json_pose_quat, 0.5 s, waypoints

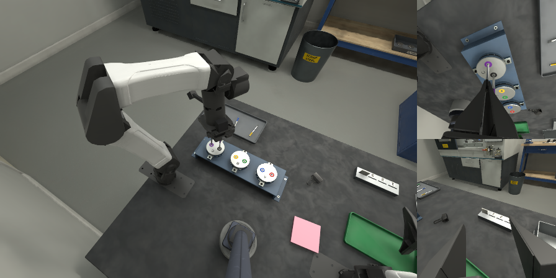R 283 -369 128, 80 53 -27, 58 -81 14, 75. L 220 210 116, -15 -21 -97, 82 -57 -1, 4. Camera -99 36 633, 48 28 -83, 51 -86 0
{"right": {"position": [0.283, -0.369, 0.128], "rotation": [0.131, -0.745, -0.283, -0.589], "gripper": 0.075}, "left": {"position": [0.220, 0.210, 0.116], "rotation": [0.057, 0.879, 0.459, -0.118], "gripper": 0.004}}

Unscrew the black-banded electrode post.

{"left": {"position": [0.221, 0.210, 0.116], "rotation": [0.104, 0.539, 0.833, -0.070], "gripper": 0.000}}
